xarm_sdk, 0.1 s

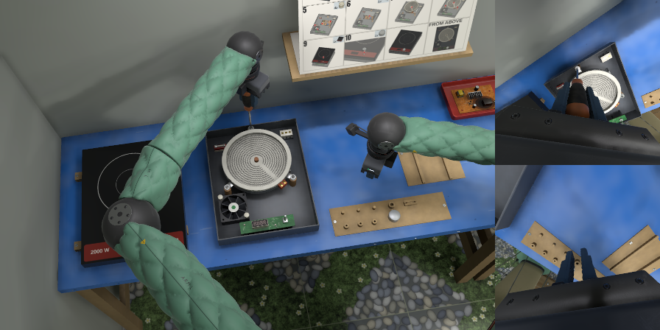R 656 -122 118, 0 0 -100, 74 -67 0, 14. L 923 148 204, 0 0 -100, -78 -63 0, 29. Base. Camera 105 317 1415, 46 -8 -89, -26 -96 -5
right.set_servo_cartesian([656.2, -121.6, 117.8, -179.9, 0.2, 48.1])
right.set_gripper_position(108)
left.set_servo_cartesian([922.9, 147.9, 204.3, 180.0, -0.2, -51.0])
left.set_gripper_position(223)
base.move(0.0, 0.0, 0.0)

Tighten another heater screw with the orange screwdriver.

right.set_servo_cartesian([656.1, -121.6, 117.6, -179.9, 0.2, 48.1])
left.set_servo_cartesian([922.7, 147.6, 204.7, 180.0, -0.1, -25.5])
left.set_gripper_position(0)
